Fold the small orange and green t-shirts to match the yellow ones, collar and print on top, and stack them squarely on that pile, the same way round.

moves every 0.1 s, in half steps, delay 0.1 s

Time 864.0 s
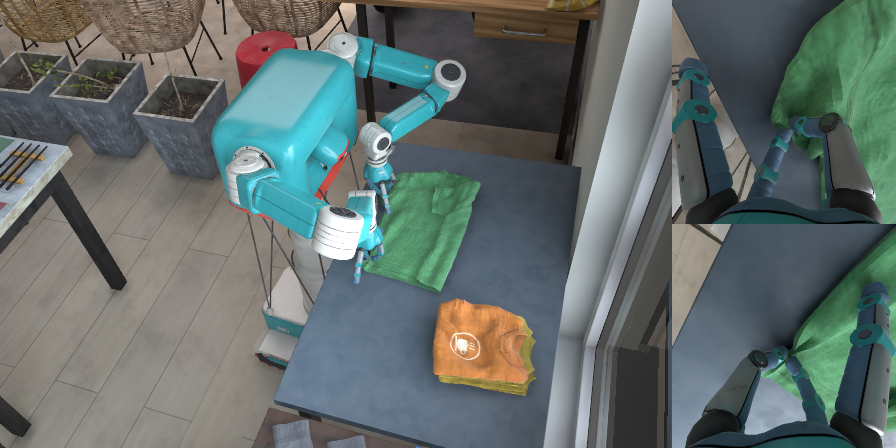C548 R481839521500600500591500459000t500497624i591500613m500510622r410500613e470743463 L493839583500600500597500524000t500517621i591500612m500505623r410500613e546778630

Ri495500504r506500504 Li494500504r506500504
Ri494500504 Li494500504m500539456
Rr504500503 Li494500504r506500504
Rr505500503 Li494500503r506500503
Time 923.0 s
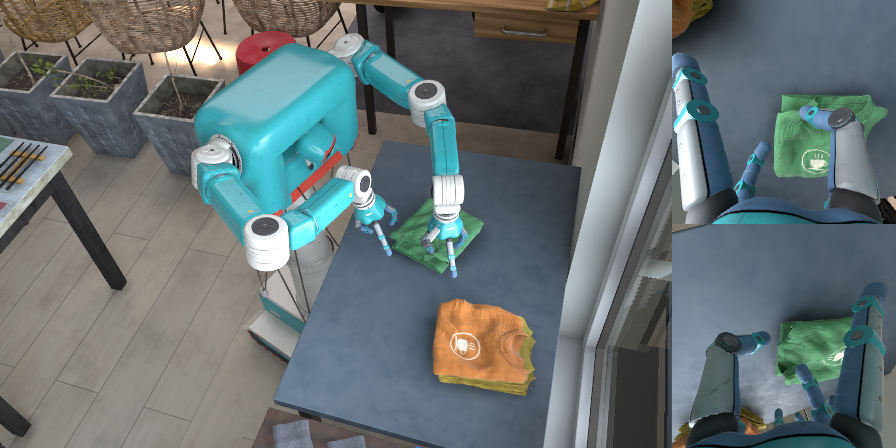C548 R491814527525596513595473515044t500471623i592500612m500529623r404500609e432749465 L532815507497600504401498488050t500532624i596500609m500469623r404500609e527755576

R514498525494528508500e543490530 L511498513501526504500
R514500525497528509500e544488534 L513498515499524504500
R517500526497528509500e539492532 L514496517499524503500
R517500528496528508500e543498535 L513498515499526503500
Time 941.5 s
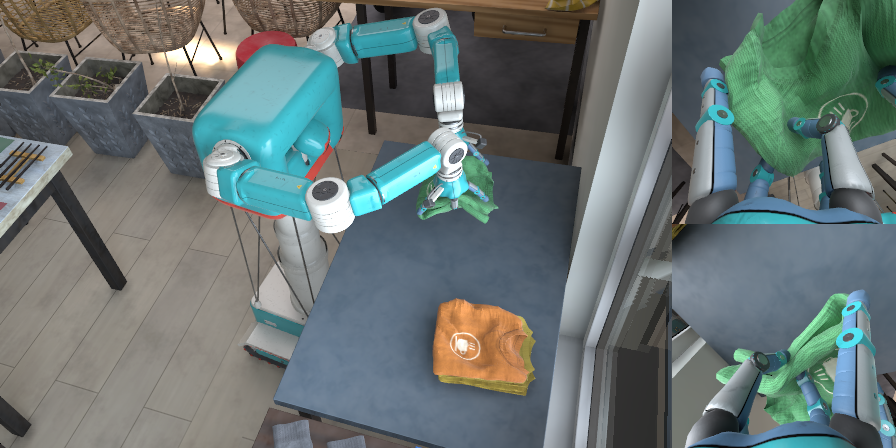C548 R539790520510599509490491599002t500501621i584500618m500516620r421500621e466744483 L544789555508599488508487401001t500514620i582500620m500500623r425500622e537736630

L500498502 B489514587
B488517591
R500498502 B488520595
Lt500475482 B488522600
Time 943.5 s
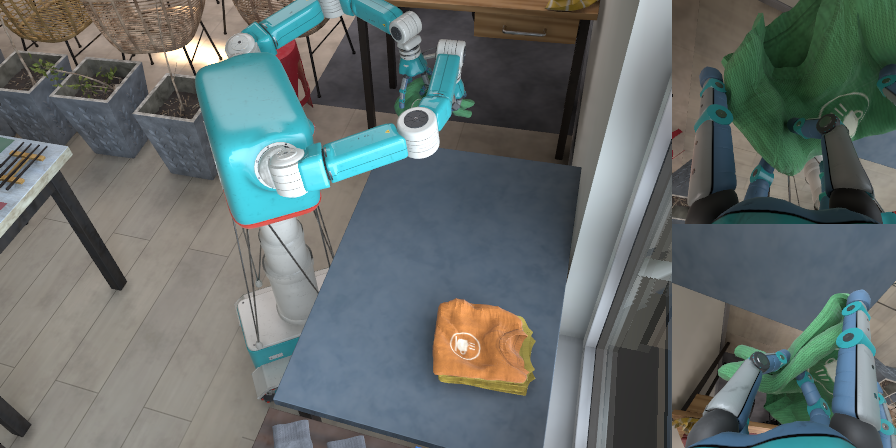C548 R544791609500599514426491566002t500501621i584500618m500516620r421500621e517744537 L525790639513599496572488432000t500514620i583500619m500500623r425500622e466736691

B449544526
R498498499 B444543526
B444542526
B449541526
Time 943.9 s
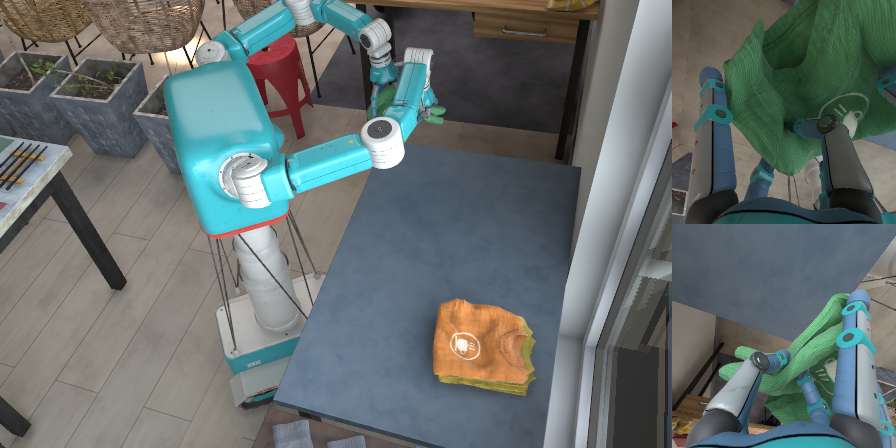C548 R522790603500599514426491566002t500501621i584500618m500516620r421500621e497744531 L502790632514599496572488432000t500514620i583500619m500500623r425500622e446736685

B458541526
B471540526
B486540525
R504500501 B496540522
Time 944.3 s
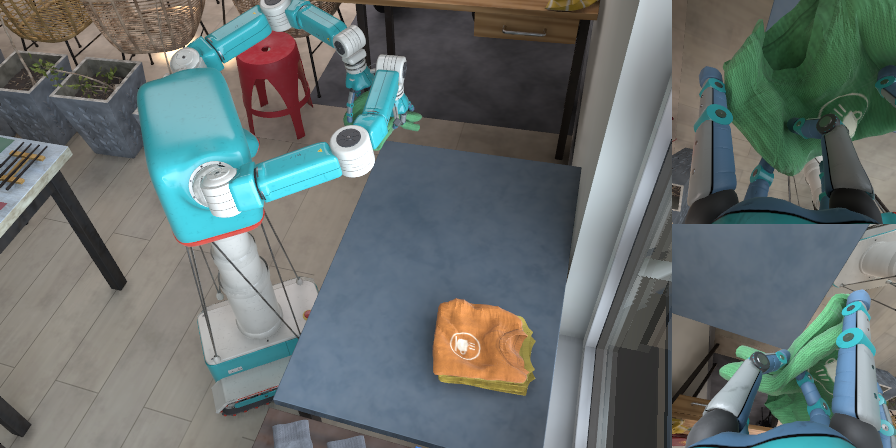C548 R506790598501599514426491566002t500501621i584500618m500516620r421500621e480744525 L487789628514599497572487432000t500514620i583500619m500500623r425500622e429736679

B500540510
L500498500 B501542487
R497494492500502500500 L497494492 B501542473
B500541466
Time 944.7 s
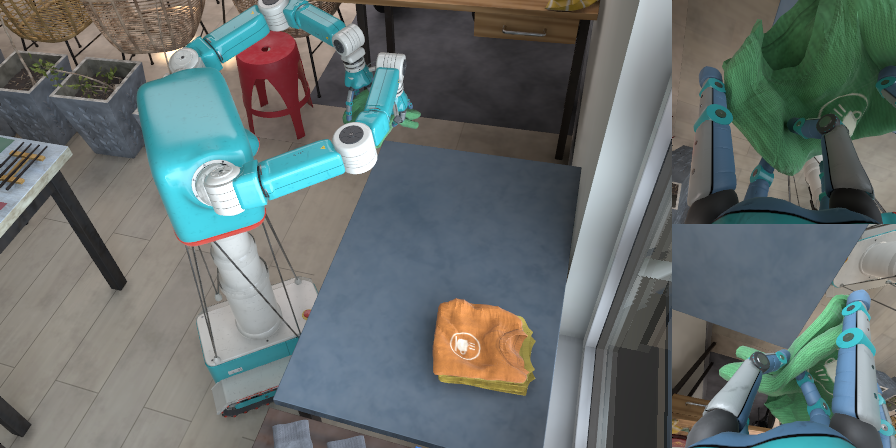C548 R507790600500599513425491566002t500501621i584500618m500516620r421500621e480744528 L487790629514599496573487433000t500514620i583500619m500500623r425500622e426736680

L498496499 B500539464
R500498500 B500537463
R500498500 B500536454
B500534446
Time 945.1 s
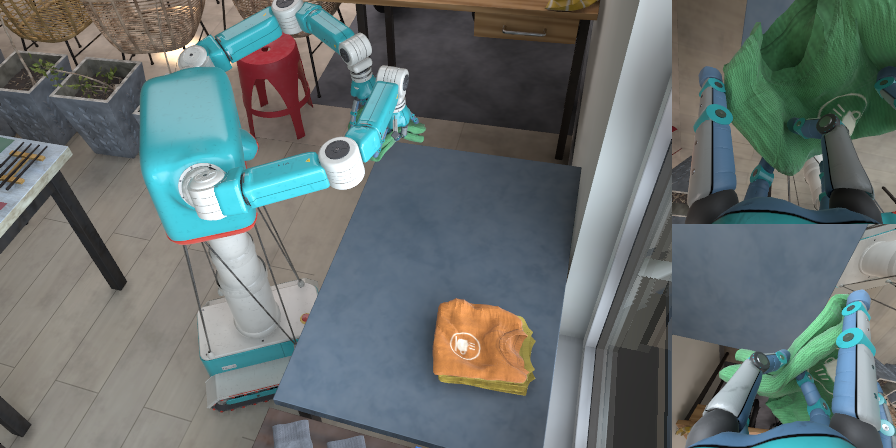C548 R507790583502599513435491575002t500501621i584500618m500516620r421500621e472744516 L492790615513599495564487424001t500514620i583500619m500500623r425500622e437736674

R498496496 B500532447
L502498501 B501529442
R501498498 B501527435
B501525428
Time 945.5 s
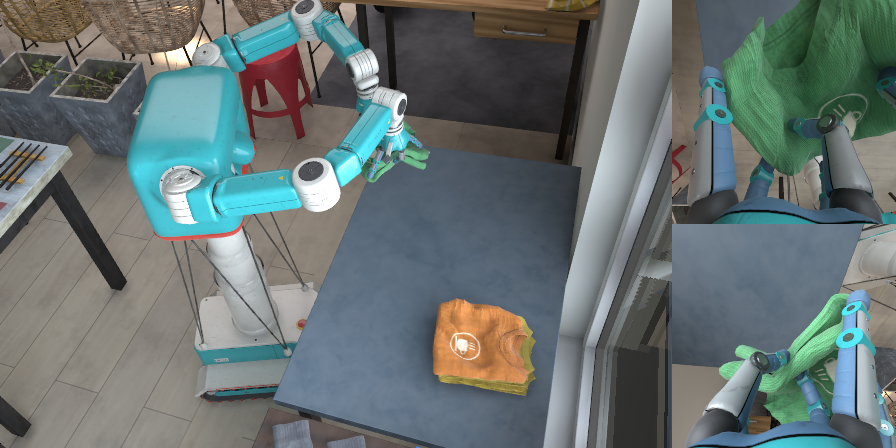C548 R505790560504599513449491586002t500501621i584500618m500516620r421500621e458744500 L495789594512599492549487414001t500514620i583500619m500500623r425500622e452736662

B502522426
L498498499 B503519427
B503517419
R501498496 B503515414
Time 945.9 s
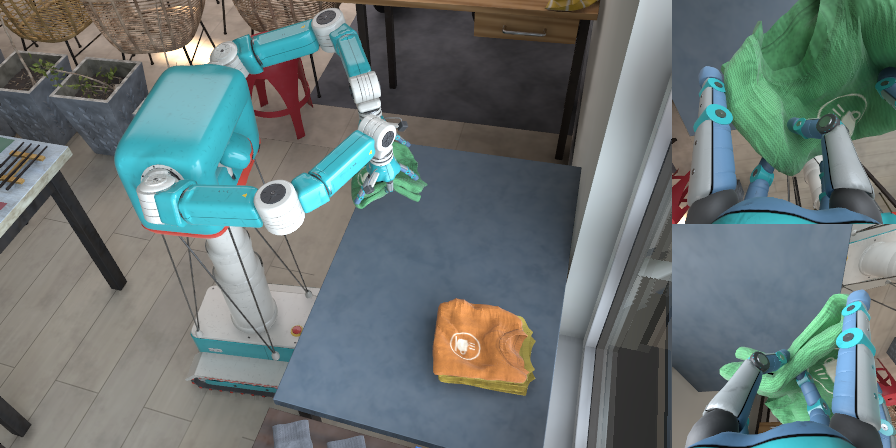C548 R496790532507599511470491595002t500501621i584500618m500516620r421500621e438744485 L495790567510599490528487405001t500514620i583500619m500500623r425500622e468736644

L498496498 B503511417
R500498502 B504508418
B504506416
B503503415
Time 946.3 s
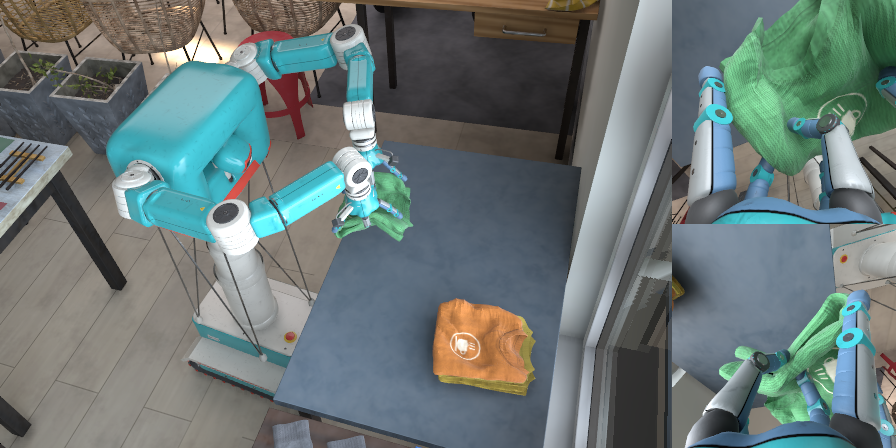C548 R482790505510599509494491599002t500501622i584500618m500516620r421500621e414744473 L489789539507599488505487401001t500514620i583500619m500500623r425500622e481736621

L498498498 B502500419
B502497426
B502494431
B502491435
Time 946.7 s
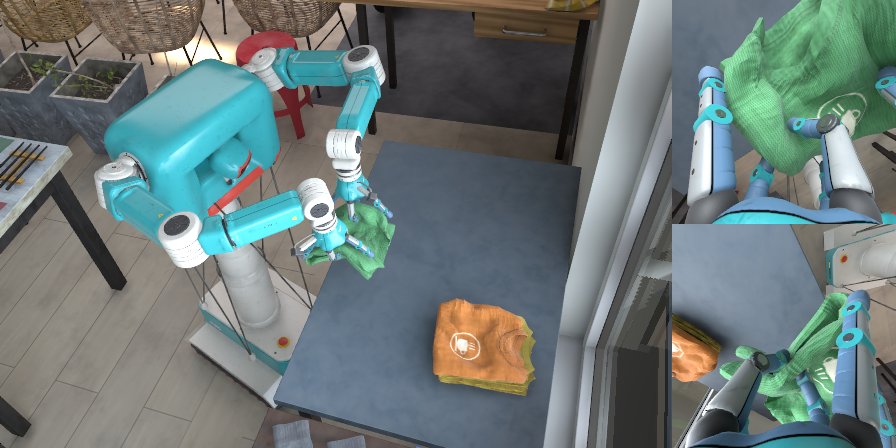C548 R462790482512599507517491598002t500501622i584500618m500516620r421500621e389744467 L477789514504599486481487403000t500514620i583500619m500500623r425500622e489736594

B501489440
B501486447
B501484452
B501482457
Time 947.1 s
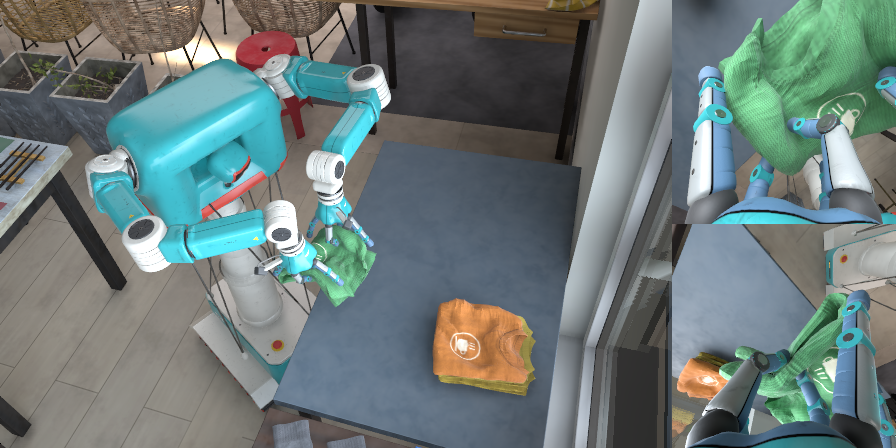C548 R445790468512599505534491594002t500501622i584500618m500516620r421500621e369744467 L466790497502599486464487407000t500514620i583500619m500500623r425500622e491736573

B502480462
B502478468
B502477480
L502496503 B502476486
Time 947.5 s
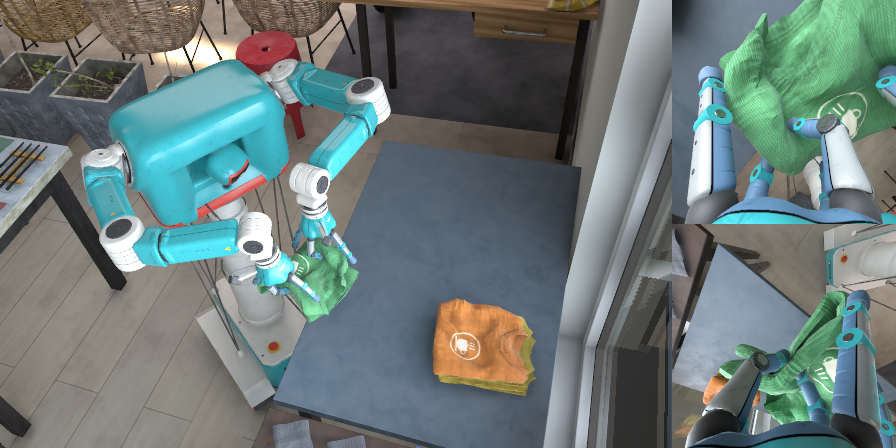C548 R434790461513599503544491590002t500501622i584500618m500516620r421500621e357744468 L457790488500599486455488412000t500514620i583500619m500500623r425500622e490736560

R499494506 B502475492
hold
L500498503
hold
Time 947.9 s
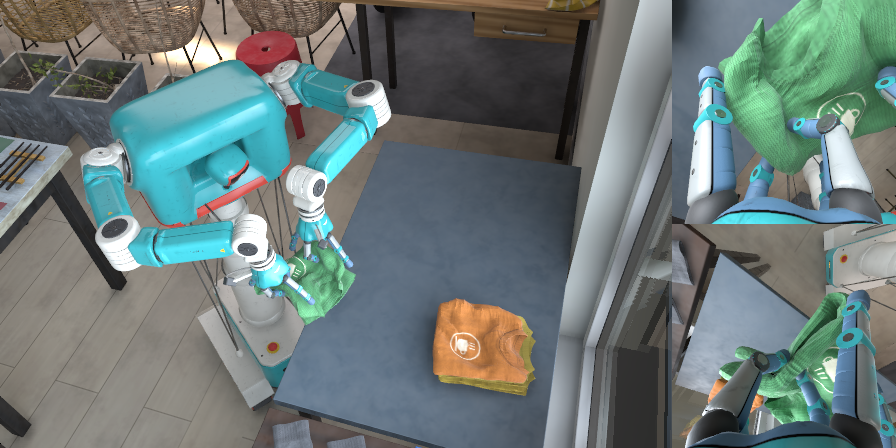C548 R432790460513599503546491589002t500501622i584500618m500516620r421500621e354744469 L456789486500599486453487413000t500514620i583500619m500500623r425500622e490736557

hold
hold
B500500500
hold
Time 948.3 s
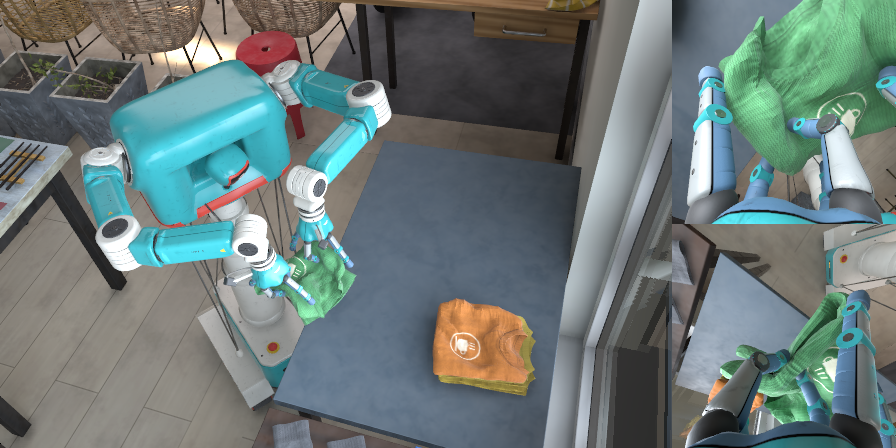C548 R432790460513599503546491589002t500501622i584500618m500516620r421500621e354744469 L456790486500599486453487413000t500514620i583500619m500500623r425500622e490736557

hold
hold
hold
hold
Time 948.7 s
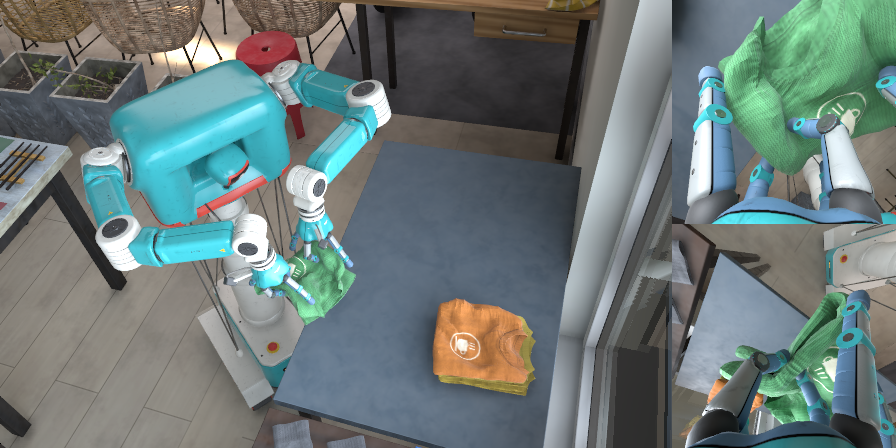C548 R432790460513599503546491589002t500501622i584500618m500516620r421500621e354744469 L456790486500599486453487413000t500514620i583500619m500500623r425500622e490736557

hold
hold
hold
hold
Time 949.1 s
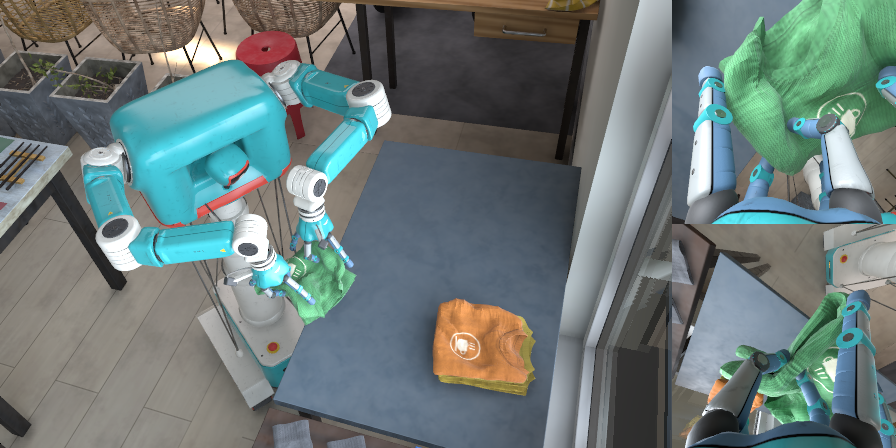C548 R432790460513599503546491589002t500501622i584500618m500516620r421500621e354744469 L456790486500599486453487413000t500514620i583500619m500500623r425500622e490736557

hold
hold
hold
hold
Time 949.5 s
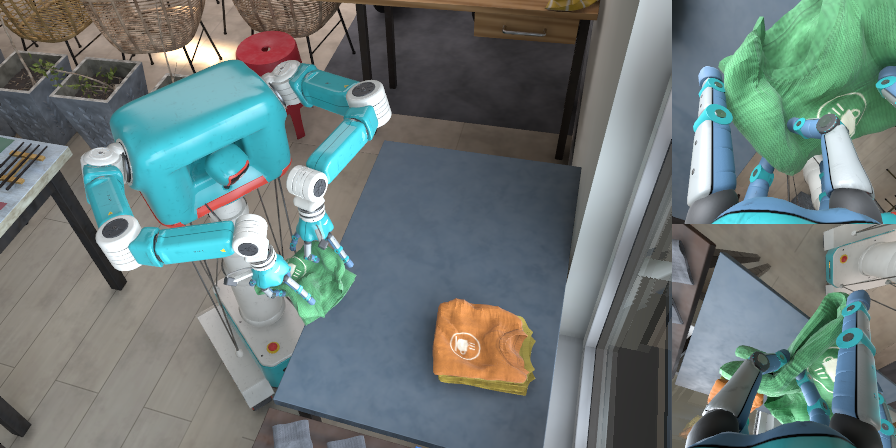C548 R432790460513599503546491589002t500501622i584500618m500516620r421500621e354744469 L456790486500599486453487413000t500514620i583500619m500500623r425500622e490736557

B501500501
B506500507
B516500519
B528501538
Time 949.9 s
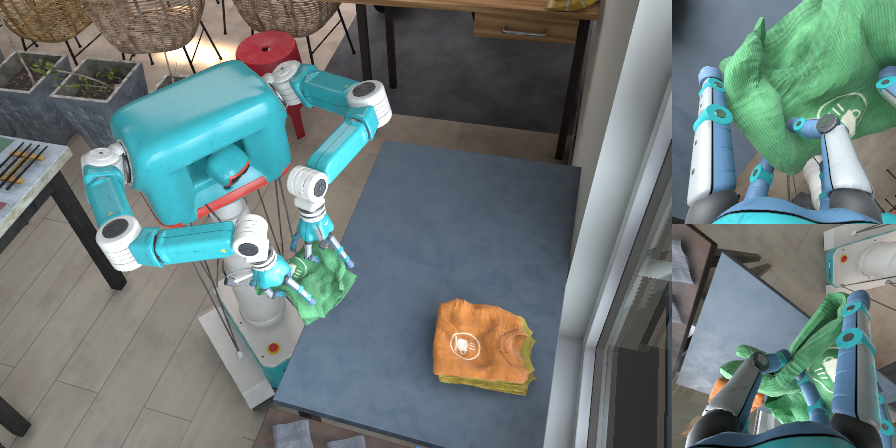C548 R433790459513599503545491589002t500501622i584500618m500516620r421500621e355744468 L457789485500599486453487413000t500514620i583500619m500500623r425500622e491736556

R504500499 L504500499 B539503558
B548505570
R505498501 B556507573
L502498499 B561510572
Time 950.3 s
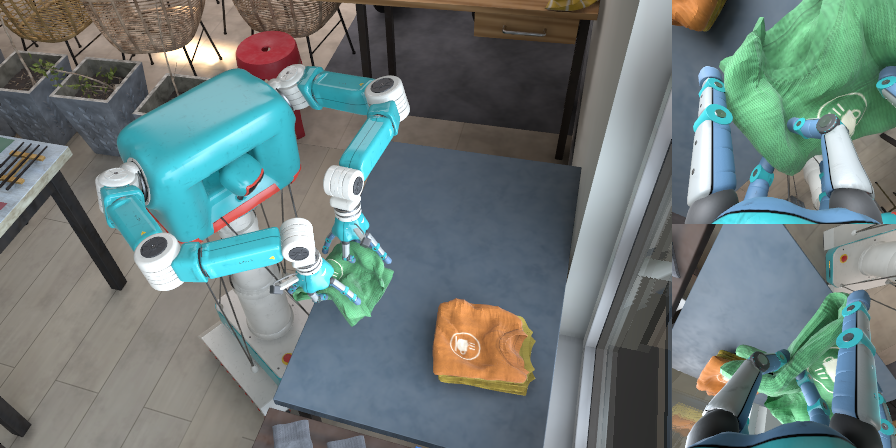C548 R462790455512599505530491595002t500501622i584500618m500516620r421500621e379744453 L481789485503599486468487406000t500514620i583500619m500500623r425500622e502736559

B563512567
B563514556
L498498501 B560515544
B554517538
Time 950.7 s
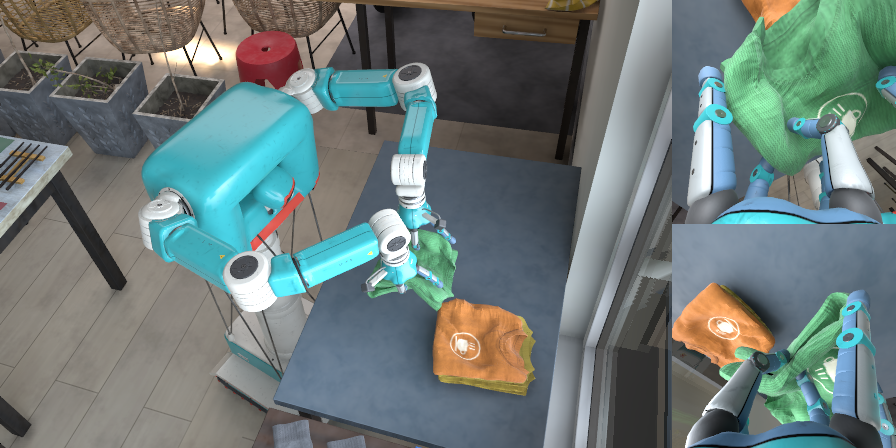C548 R507790458511599508506491599002t500501622i584500618m500516620r421500621e427744436 L518789491506599487492487401000t500514620i583500619m500500623r425500622e519736569

B545518529
B535519517
R492494501 L492494501 B523521504
B510522490
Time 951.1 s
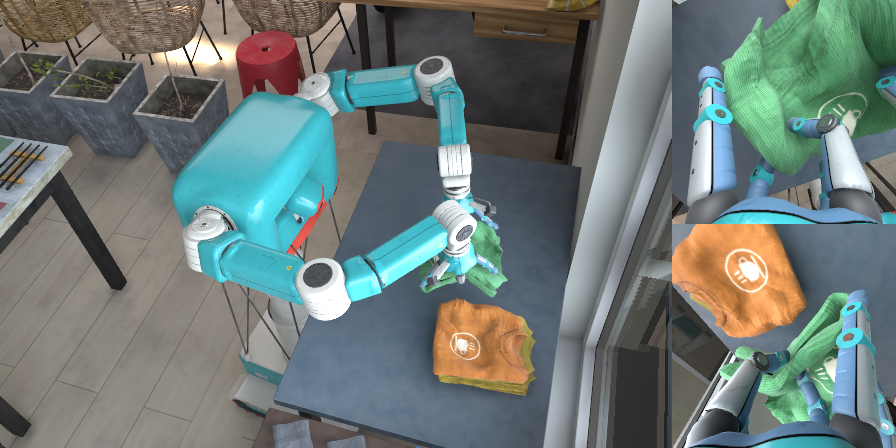C548 R535790463509599509492491599002t500501622i584500618m500516620r421500621e462744429 L541790497507599488507488401000t500514620i583500619m500500623r425500622e531736575

hold
R492494499
hold
R502498504
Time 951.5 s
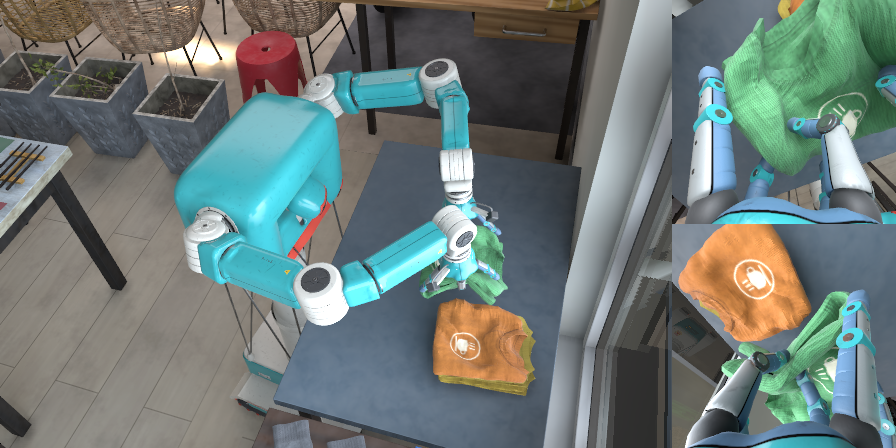C548 R533790458510599509495491599002t500501622i584500618m500516620r421500621e462744426 L541789492507599488503488401000t500514620i583500619m500500623r425500622e535736571

hold
hold
hold
hold
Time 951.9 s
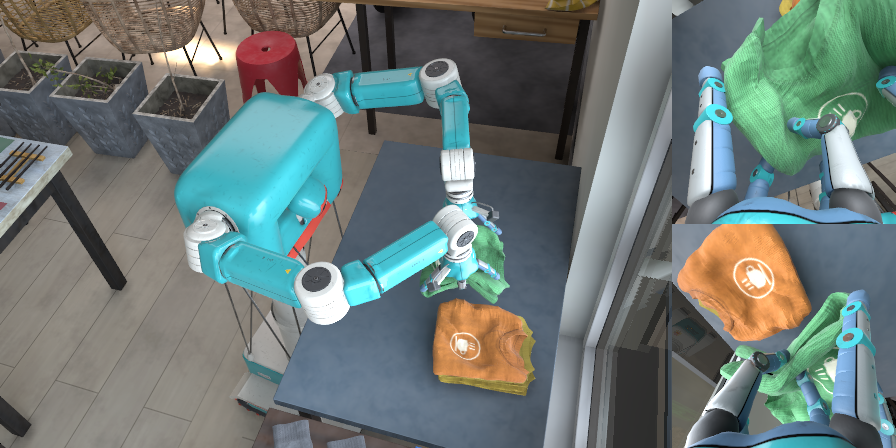C548 R534790458510599509495491599002t500501622i584500618m500516620r421500621e462744426 L541790493507599488504488401000t500514620i583500619m500500623r425500622e535736571

hold
B500500500
hold
hold
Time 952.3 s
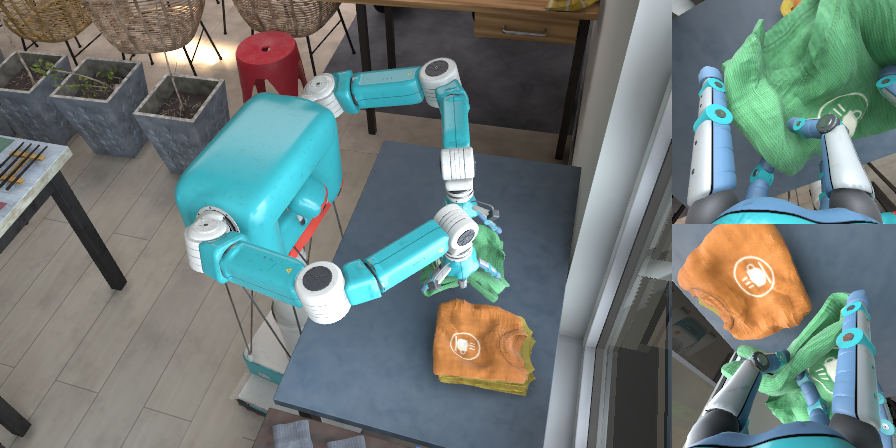C548 R534790458510599509495491599002t500501622i584500618m500516620r421500621e463744426 L542789493507599488504487401000t500514620i583500619m500500623r425500622e535736572

hold
hold
hold
hold
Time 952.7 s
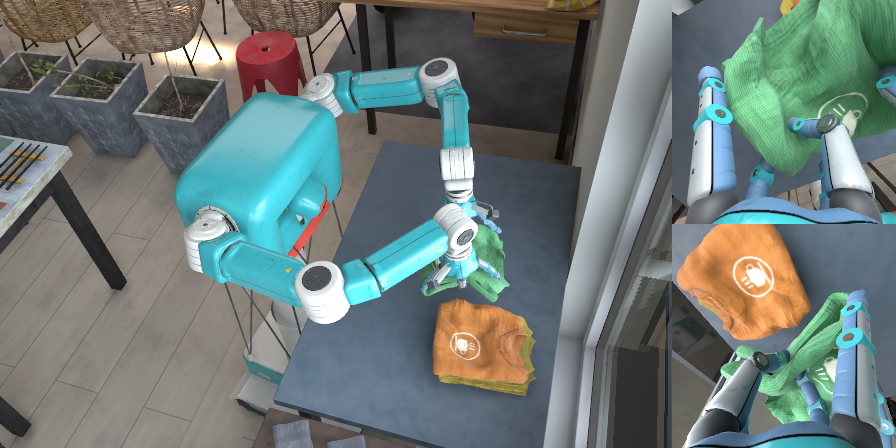C548 R534790459510599509495491599002t500501622i584500618m500516620r421500621e463744426 L541789493507599488504487401000t500514620i583500619m500500623r425500622e535736572

hold
hold
hold
hold
